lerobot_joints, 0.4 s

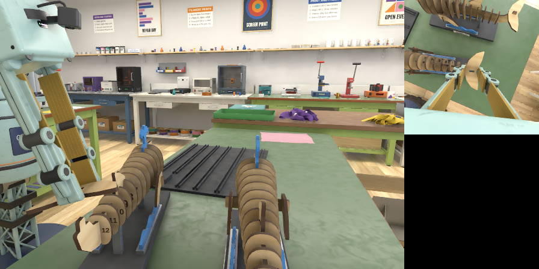R joints 37 58 63 17 51 -62, 921 -565 218, 26 10 -96, 27 -96 -2, 41. Torso joints 150. Camera 1202 -857 363, -29 93 -22, 95 30 0
{"j1.pos": 36.7, "j2.pos": 57.8, "j3.pos": 63.2, "j4.pos": 17.4, "j5.pos": 51.4, "j6.pos": -62.0, "grip.pos": 23, "t1.pos": 150.0}

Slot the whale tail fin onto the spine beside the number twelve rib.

{"j1.pos": 37.4, "j2.pos": 60.0, "j3.pos": 60.8, "j4.pos": 17.9, "j5.pos": 50.2, "j6.pos": -63.2, "grip.pos": 18, "t1.pos": 150.1}
